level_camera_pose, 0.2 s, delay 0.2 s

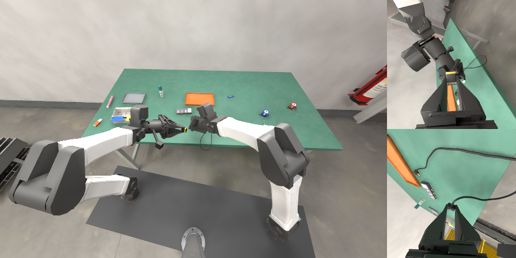R 33 613 440, -48 72 50, -22 46 -86, 18. L -54 492 340, 87 36 34, -17 86 -48, 21. Camera 1495, 0 82 57, 100 0 0
R508653360452572550478546414018 L487623335587536534483586452021

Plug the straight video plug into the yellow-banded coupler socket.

R513644354465565568483567427008 L486625338587538530481584450011
